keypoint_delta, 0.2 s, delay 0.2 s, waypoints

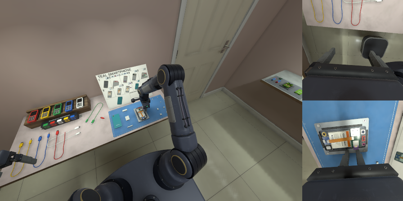R -52 713 506, 0 100 0, -40 0 91, 21. L -571 510 55, 0 100 0, 92 0 40, 110. Base. Head -24 50. Camera 735, 0 77 64, 100 0 0

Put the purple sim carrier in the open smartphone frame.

R497501499500499499500499499 L500500500500500500500500500 B500500500
